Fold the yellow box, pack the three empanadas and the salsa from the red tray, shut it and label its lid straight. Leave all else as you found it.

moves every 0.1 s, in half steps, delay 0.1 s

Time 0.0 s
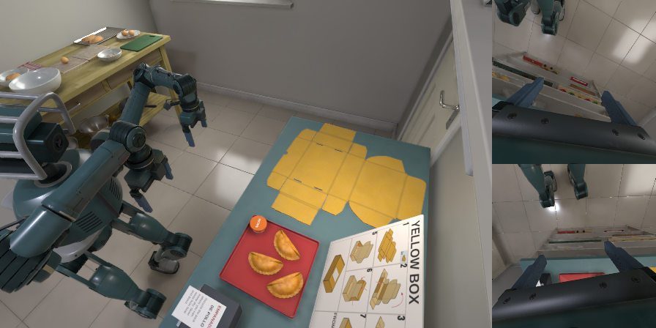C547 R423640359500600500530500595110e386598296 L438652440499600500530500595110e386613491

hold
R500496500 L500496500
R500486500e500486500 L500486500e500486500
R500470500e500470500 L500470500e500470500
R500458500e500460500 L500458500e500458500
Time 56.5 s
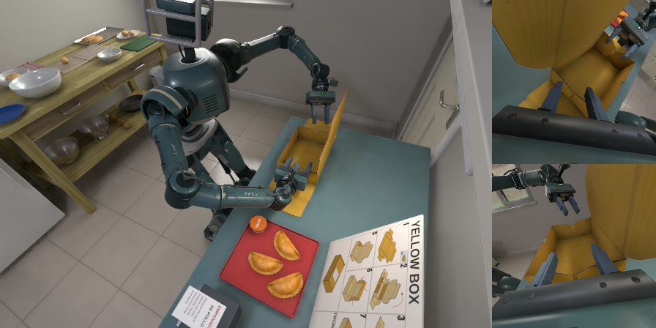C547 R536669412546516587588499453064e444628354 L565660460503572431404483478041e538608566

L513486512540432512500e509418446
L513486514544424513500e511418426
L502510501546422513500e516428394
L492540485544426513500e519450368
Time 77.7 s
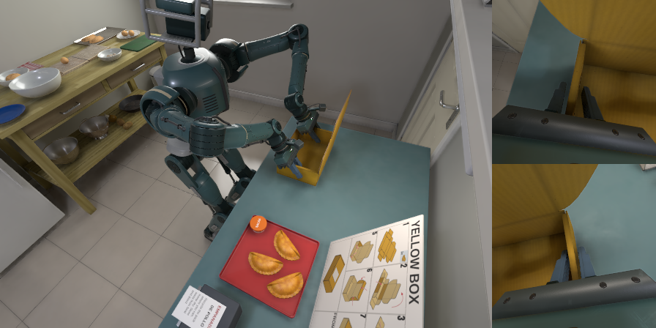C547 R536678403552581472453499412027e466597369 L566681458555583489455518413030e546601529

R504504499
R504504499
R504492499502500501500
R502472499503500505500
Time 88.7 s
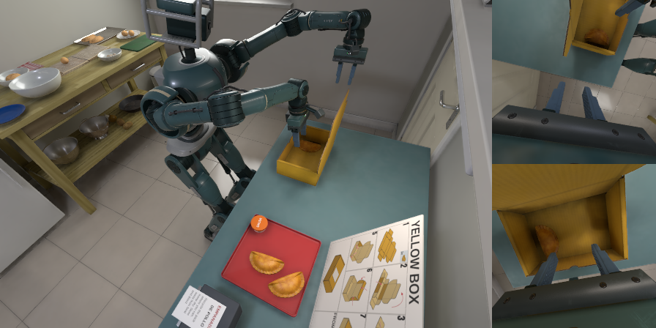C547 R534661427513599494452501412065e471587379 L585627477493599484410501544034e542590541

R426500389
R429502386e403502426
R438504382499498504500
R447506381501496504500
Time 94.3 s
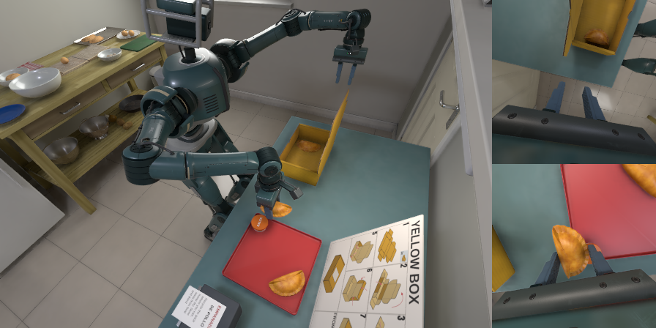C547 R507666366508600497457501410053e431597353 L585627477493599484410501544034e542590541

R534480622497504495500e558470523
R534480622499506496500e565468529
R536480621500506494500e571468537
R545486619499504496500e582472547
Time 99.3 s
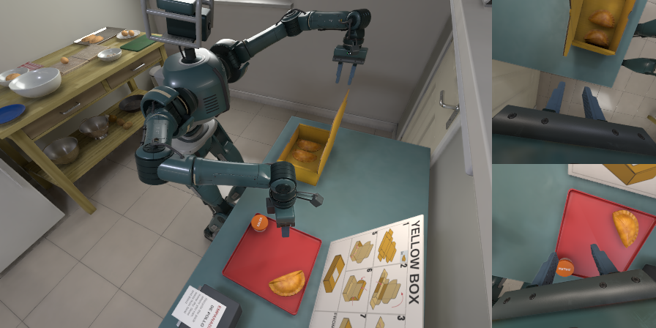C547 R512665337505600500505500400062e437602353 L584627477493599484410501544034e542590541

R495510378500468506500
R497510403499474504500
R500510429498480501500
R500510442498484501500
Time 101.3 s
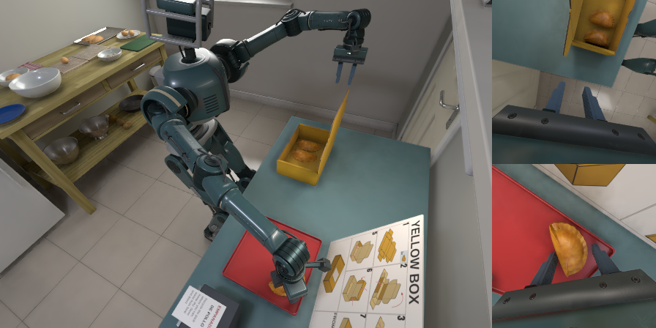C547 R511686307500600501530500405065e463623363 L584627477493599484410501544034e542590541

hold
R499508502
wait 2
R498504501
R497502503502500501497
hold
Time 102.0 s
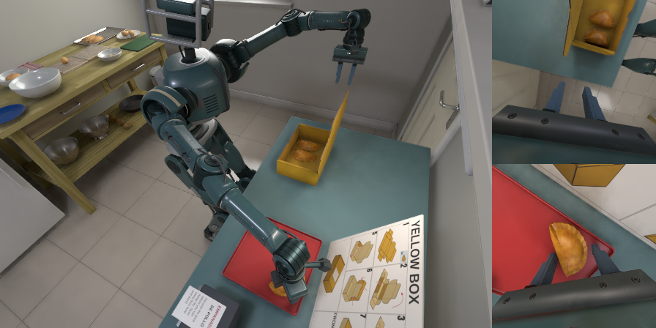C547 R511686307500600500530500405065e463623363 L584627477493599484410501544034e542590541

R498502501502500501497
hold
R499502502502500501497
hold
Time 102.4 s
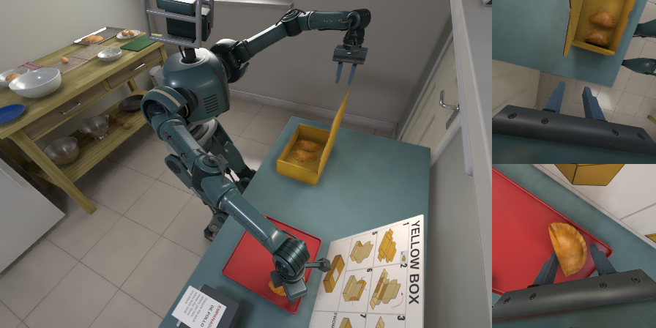C547 R511686307500600501530501404056e462623363 L585627477493599484410501544034e542590541

R499502502502500501497
hold
hold
hold
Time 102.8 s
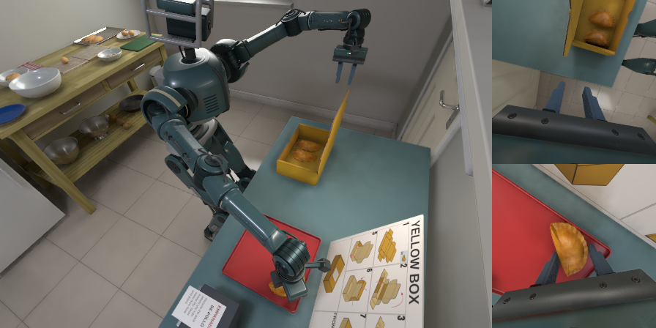C547 R511686307500600501530501404054e463623363 L585627477493599484410501544034e542590541

R500500500
Re497496497
R500496500e489488495
R499482502e481480486 Le498494501
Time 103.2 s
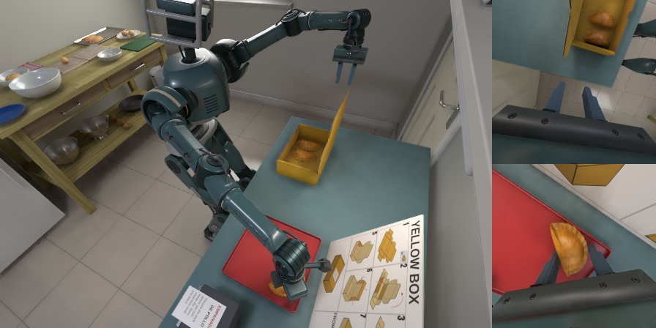C547 R511686307500600501530501404053e464624364 L585627477493599484410501544034e542590541

R498468501
R502456513501504498500
R501452525500506500500
R499450531500508500500
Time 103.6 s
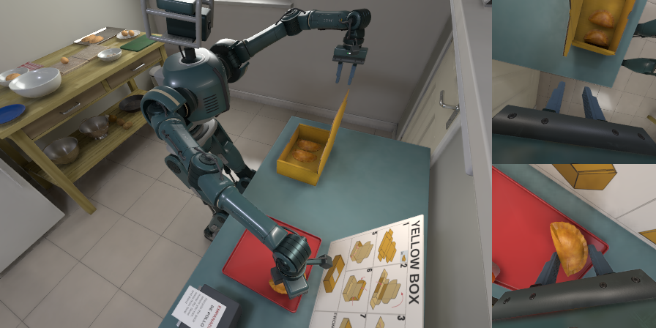C547 R511679309500600501528501404053e455615358 L585627477493599484410501544034e541589541

R503462549499512498500
R504474574499518496500
R505482593501522496500
R506484608501526496500e451466490
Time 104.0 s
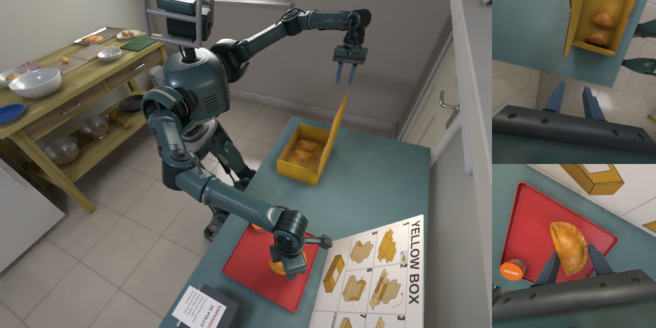C547 R512672321502600500517500402053e442607353 L585627477493599484410501544034e541589541

R507484621501528496500e460466495
R505482628502530494500
R505482628502530494500
R505484626501530496500
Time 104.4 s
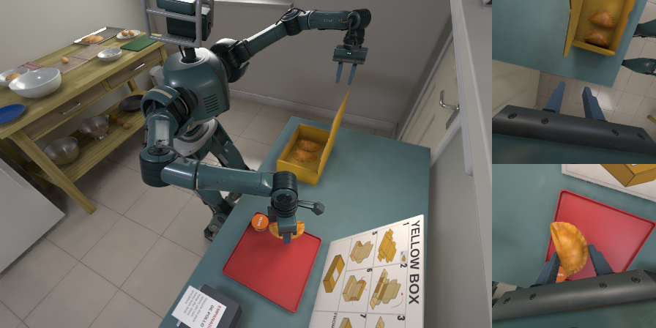C547 R513668347506600499496500400053e435600353 L585627477493599484410501544034e542589541

R507482627501532496500
R507482627501532496500e521470514
R508482625502530494500e530466519
R508484625500530494500e541468524
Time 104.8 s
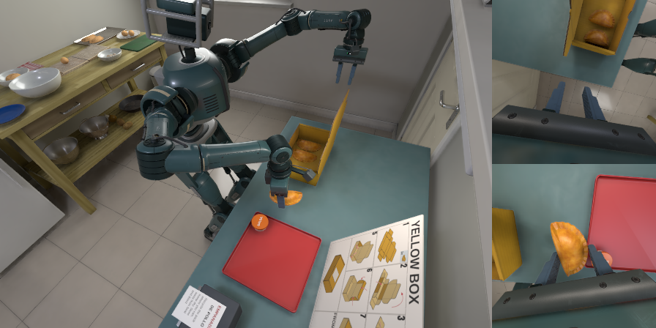C547 R515664374510599497473500404053e440594356 L585627477493599484410501544034e541589541

R510484624501530496500e551466531
R523488621501526496500e569468543
R542492616501518496500e584474555
R560500609501510498500
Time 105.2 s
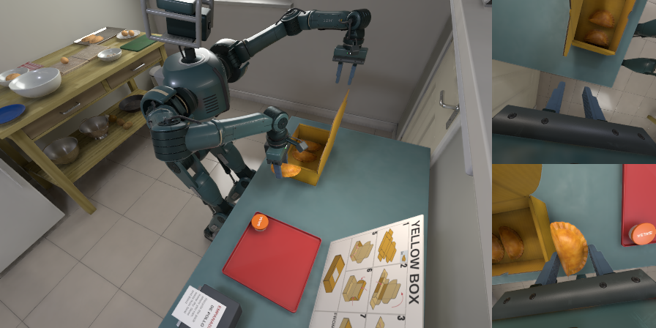C547 R519661401513599494455501411053e454587365 L584627477493599484410501544034e541589541

R570510597502506501500
R561540570505502506500
R545564540506500508500
R523562513506500508500
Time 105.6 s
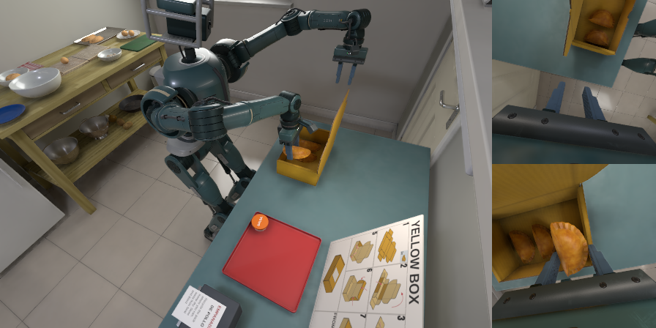C547 R532667419510599496452501412053e472592377 L585627477493599484410501544034e541589541

R509544498
R503522497502500501500
hold
hold
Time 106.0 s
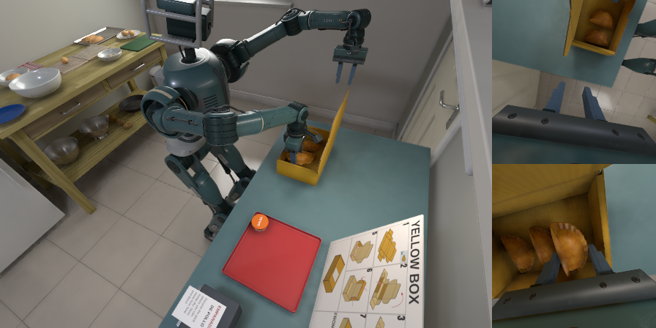C547 R534675420507600498452502413053e474596377 L584627477493599484410501544034e541589541

hold
R500516500501500502500
R500532500503498505500
R500546500
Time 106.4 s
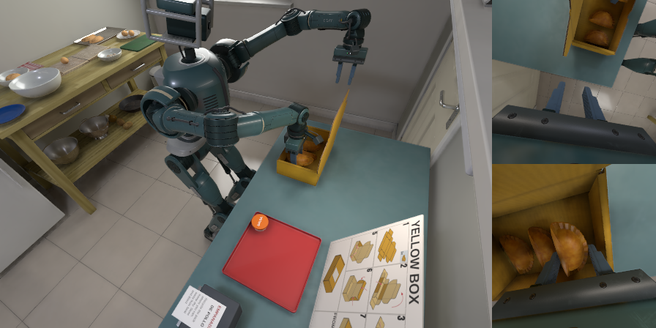C547 R534678420505600499452502412053e475598377 L584627477493599484410501544034e541589541

R501548498501500502500
R500538500
R500522500499500502506
R500508500500500500500
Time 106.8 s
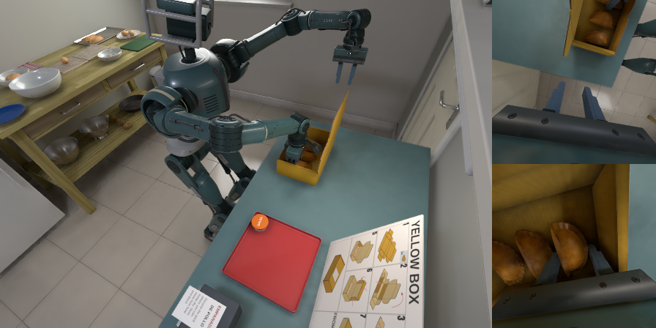C547 R534686420504600499452501412059e477603378 L585627477493599484410501544034e541589541

hold
R500502500
hold
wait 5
R499482502498500499500
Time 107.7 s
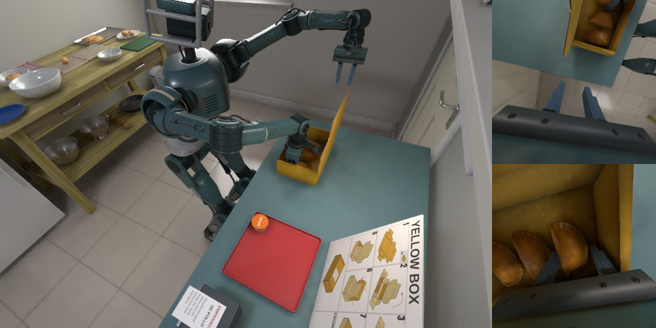C547 R534686420504600500452502412059e476603378 L585627477493599484410501544034e541589541

R497458503497500497500
R495422503494500492500e480444498
R488398499493500490507e468428495
R468404474493500490500
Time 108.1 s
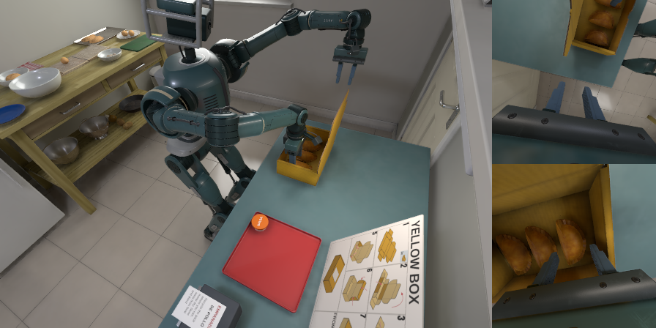C547 R533671420509599496452501412063e472593377 L585627477493599484410501544034e541589541

R447430445493500494500
R433462421497500495500
R430486405497500495500
R432500395496500493500
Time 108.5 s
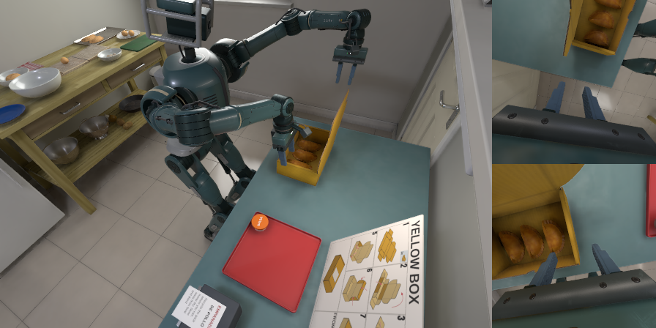C547 R520661404515599493452501412066e454587365 L585627477493599484410501544034e542589541

R440504389491500487500e387516443
R445508386488500482500e383522452
R450510386487500480500e379534459
R453512387488498478500e375562464
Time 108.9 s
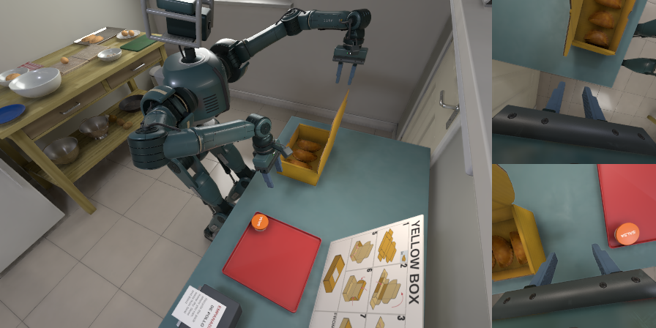C547 R507662380527595486452500412066e428592354 L585627477493599484410501544034e541589541

R454512385488498478500e372574476
R453516387488500478500e378580490
R456522398487500480500e393574503
R471532433491500487500e436548507
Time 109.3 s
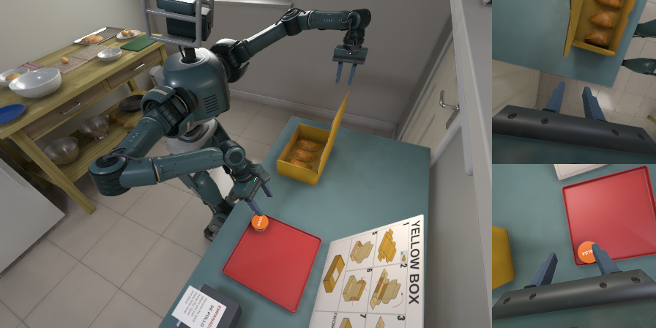C547 R499665359541589479454501411066e408605350 L584627477493599484410501544034e541589541

R487536471
R498524493
R500510500
hold
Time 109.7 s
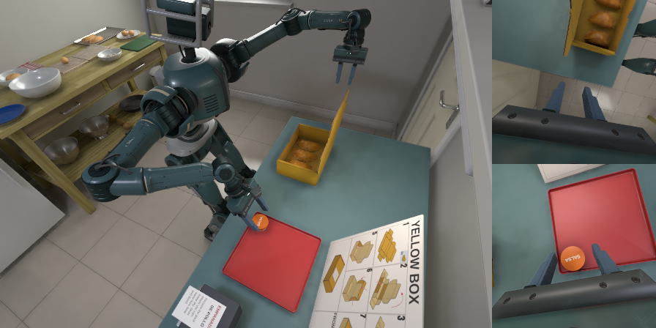C547 R496671353544587477454500411066e399612351 L585627477493599484410501544034e541589541

hold
R500516508
R498532516
R497542512
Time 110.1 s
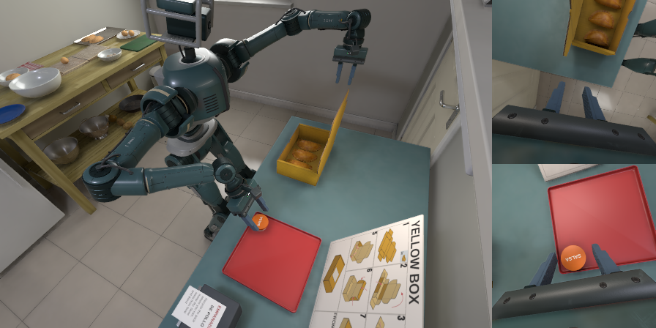C547 R496674354544587477454500411066e399612351 L585627477493599484410501544034e541589541

R499542504
R500534500
R500522500
R500510500
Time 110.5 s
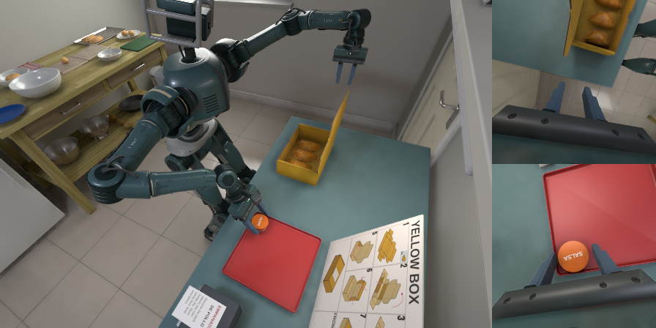C547 R496681355544587477454500411066e401613350 L585627477493599484410501544034e541589541

hold
hold
R500500500500500500492
hold
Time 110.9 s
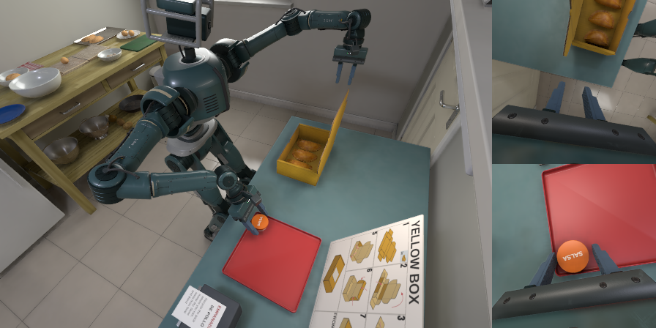C547 R495682355544587477454500411066e401614350 L585627477493599484410501544034e541589541

hold
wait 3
R500500500500500500497
hold
R500500500500500500497
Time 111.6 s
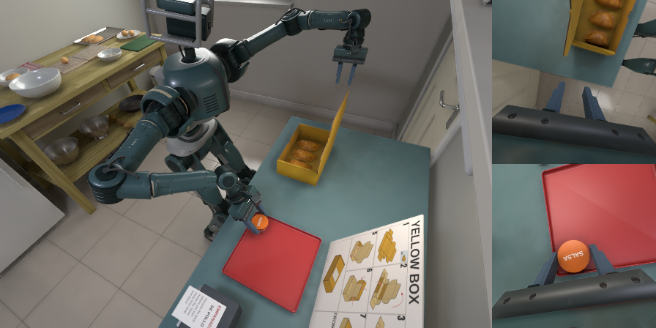C547 R495682355544587477454500411055e401614350 L585627477493599484410501544034e541589541

hold
R500492500
R500476500
R504454509
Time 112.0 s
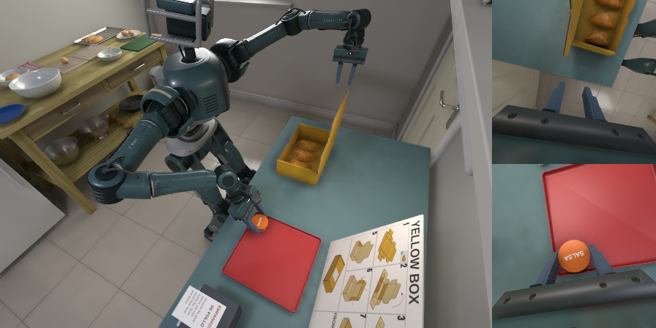C547 R496680355544587477454500411054e401613351 L585627477493599484410501544034e541589541

R513432529
R527432560500502500500
R541452591
R550470610
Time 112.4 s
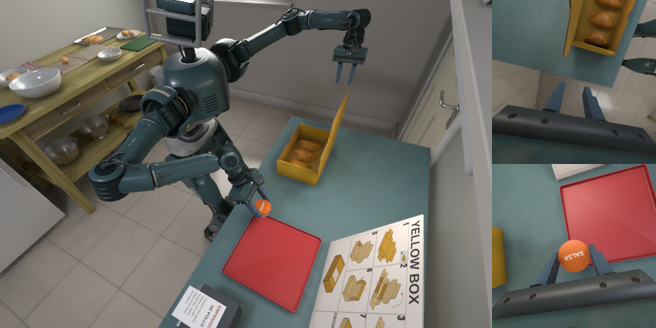C547 R501667367544587476453500412054e409608350 L584627477493599484410501544034e541589541

R552478615
R552478615
R555478614e629458531
R565480606500502500500e632458546
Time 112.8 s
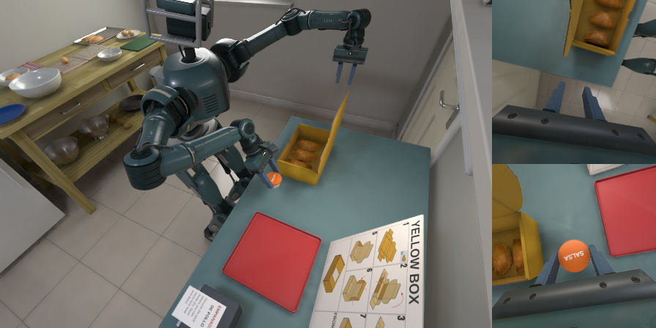C547 R511663389544587476453500412054e429602351 L585627477493599484410501544034e542589541

R583482597e629468558
R597486584e619482565
R604490572e603494567
R609492562e592500570
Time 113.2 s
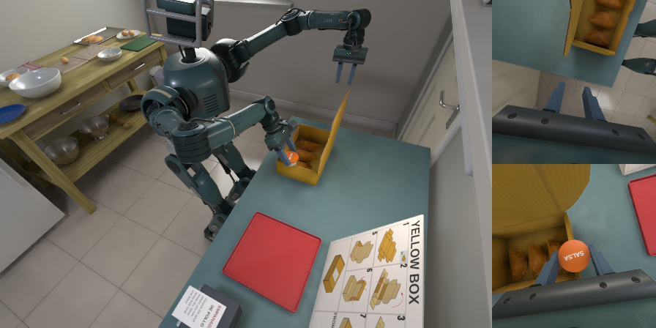C547 R532659410543587475452499412054e462595367 L585627477493599484410501544034e541589541

R613492562e586506577
R600510551e572518568
R576544534e554534551
R546562513e533540528
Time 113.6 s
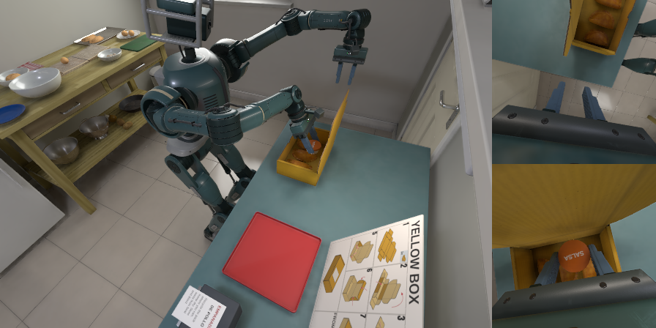C547 R553663421543587475452499412054e479599382 L585627477493599484410501544034e541589541

R523554500e516530511
R507534496
hold
hold
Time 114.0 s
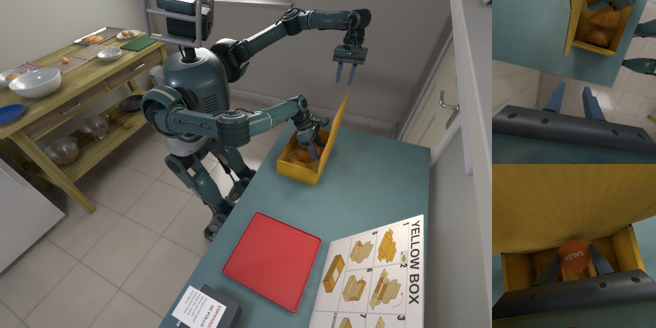C547 R556671422544587475452499412054e481603384 L585627477493599484410501544034e541589541

hold
hold
hold
R501498498
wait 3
R500516500
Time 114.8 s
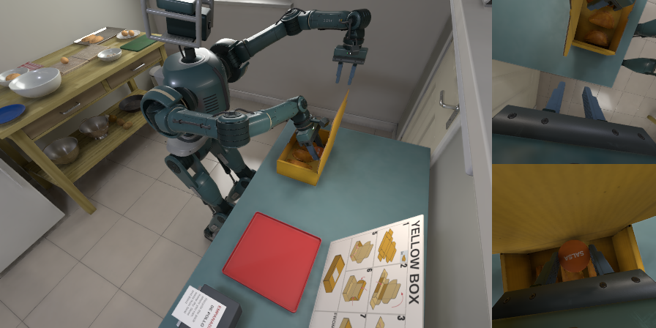C547 R556670421544586475452499412054e481603383 L585627477493599484410501544034e541589541

R500532500
R498546499502500501500
R498550499
R500538500
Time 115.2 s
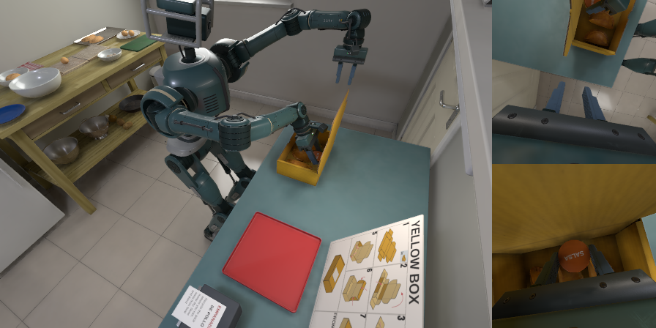C547 R556679421544587476452500412054e482608383 L585627477493599484410501544034e541589541

R499522502500500500507
R499508502
R500504500
hold
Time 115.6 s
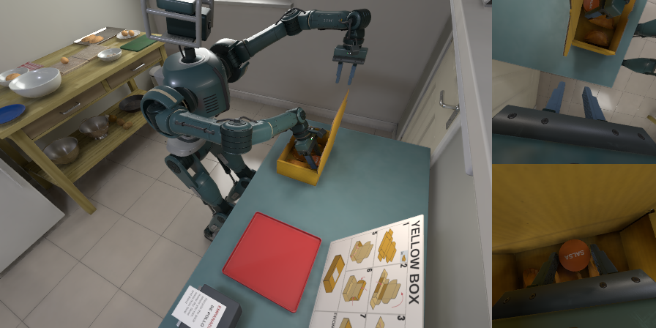C547 R556682421544587476452500412061e482610384 L585627477493599484410501544034e541589541

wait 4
R499500502
hold
hold
hold
R495478503
R490452505
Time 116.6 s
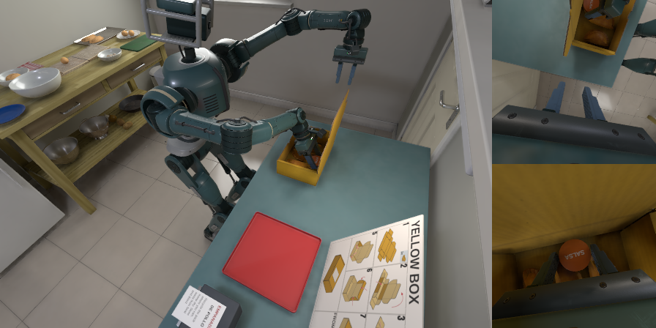C547 R555682422544587476452500412061e482610384 L585627477493599484410501544034e541589541

R479418507500496500500
R466396501500488500497e464434473
R449402473499466498500
R437422444499442498497
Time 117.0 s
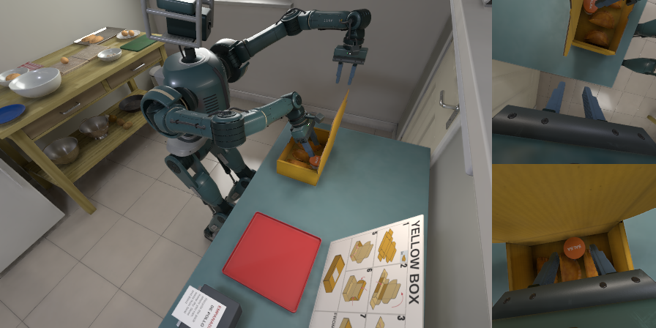C547 R550663422546586479459500409058e478600380 L585627477493599484410501544034e541589541

R429440428500428500500
R430450424500424500497
R442454427501426498500 L499500496
R456458429501428498497 L499500487
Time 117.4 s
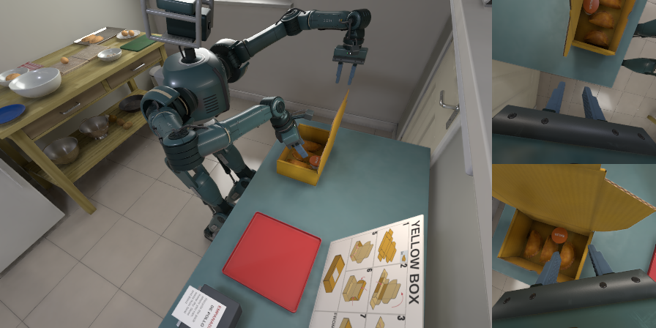C547 R535650407551586505509500400052e452597360 L584627477493599484410501544034e541589541

R472458430501430498500 L498500477500502500500
R491458429499430498497e469530485 L498502464
R504456428499428498500e506544493 L499502454500504500500
R517460432499430498497e540534505 L498502449
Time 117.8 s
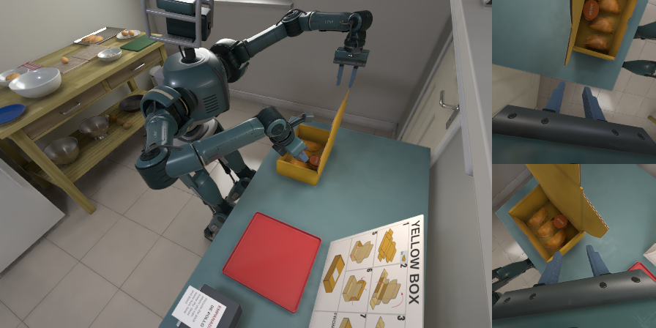C547 R531639390541585533563500422046e437606352 L584627470493599485411501546034e542589534

R529466434501432498500 L496502447500504500500
R539476453499444498497 L497500453
R544496484498470499500 L499500466
R538510505498492499497 L499500481498502499500
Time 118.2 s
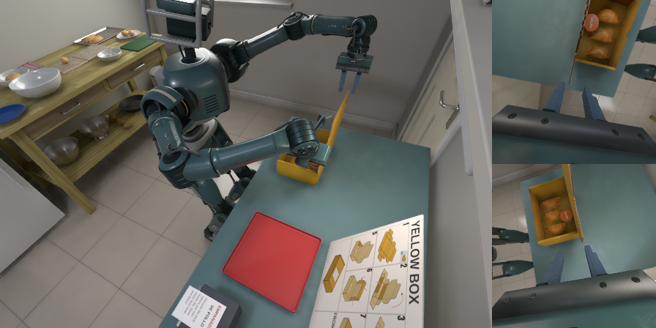C547 R537635380527584546587499451040e448608355 L584627461493599485412501547034e543589527

R519508506 L498500491
R504502499498500499497
hold
R502500501
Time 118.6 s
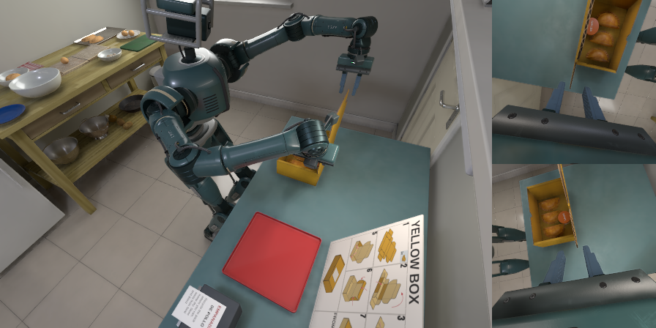C547 R540636381526585546588499452034e454608358 L583627459493598484412501548034e543589525

hold
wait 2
L499498502
hold
hold
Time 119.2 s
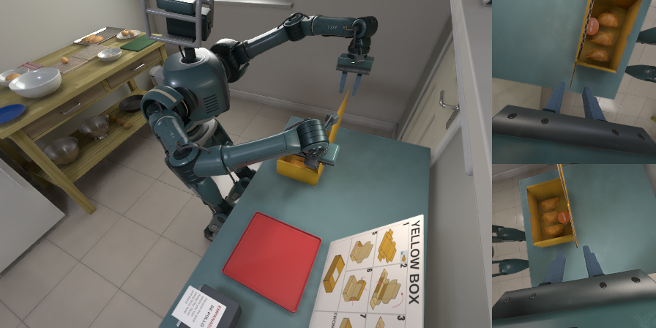C547 R541636381526585546588499452034e454608358 L583627459493598484412501548034e543589525

hold
R507522510 L499512498
R513544520501502498500 L497528495
R516554525 L497548495
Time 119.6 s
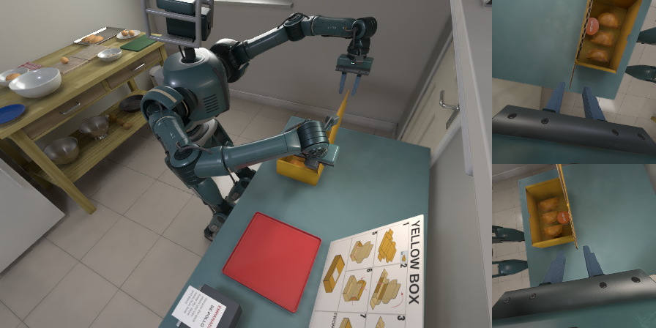C547 R542639382526585546588499452034e454608358 L583628459493598484412501548034e543589525

R514550523500500500466 L498558493
R510530517 L497552495
R505510506 L497536495
L499518498
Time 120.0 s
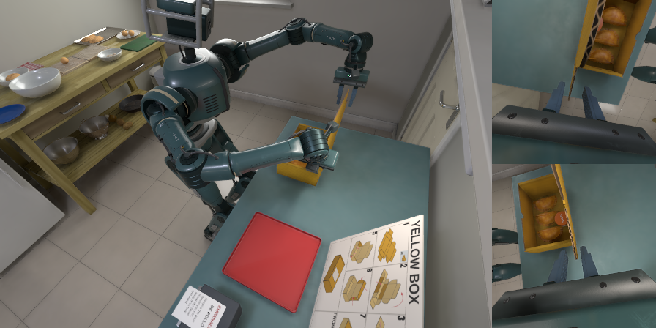C547 R544647387526585546588499452015e456613359 L583640457493598484412501548034e545594527

L498506499
hold
L500500500500500500466
hold
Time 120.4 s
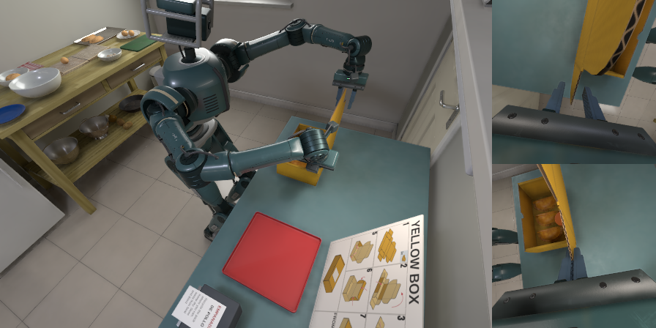C547 R544647386526585546588499452002e456613359 L582641457493598484412501548032e545595527

hold
hold
hold
hold
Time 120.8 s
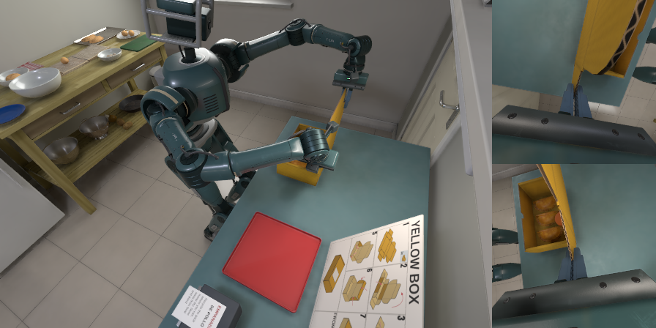C547 R544647386526585546588499452002e456613359 L583641457493598484412501548003e545595527

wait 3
L500500500500500500500
hold
hold
R495500503500516500500 L495500503500484500500
R490500507500534500500 L490500505500468500500
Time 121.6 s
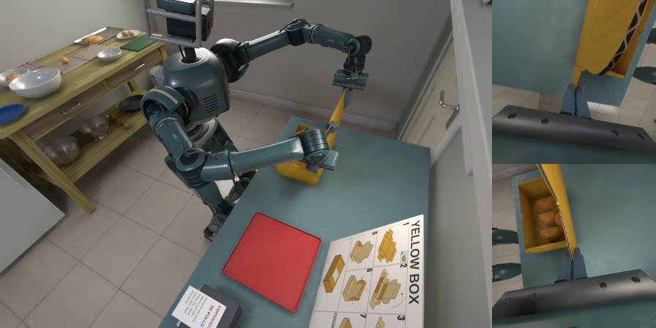C547 R544647387528585545586499448002e454613358 L582641457494598484410501544002e545594528

R484500512500550500500 L482500505498452499500
R480500517501560498500 L477500506498440499500e490478535
R479502523499566498500 L472500504495434496500
R478502527499568496500 L468502503493430494500
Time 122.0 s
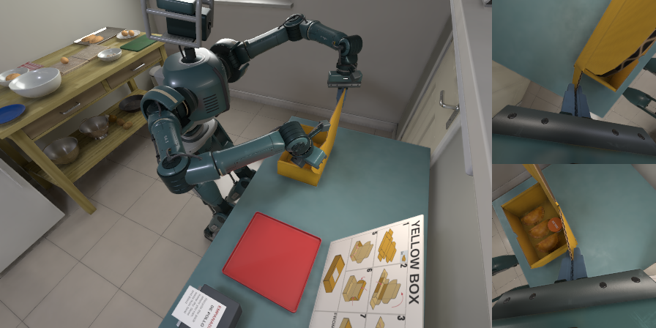C547 R540647390547584529557497418002e443610353 L577641459502598481400503504002e543590535

R481504530499570496500e482466499 L466502501491430493500
R484506533500570494500e501470504 L468502497491430493500
R486508533500566492500e520478510 L470504496490434491500
R489510532501562490500 L471506494486438490500
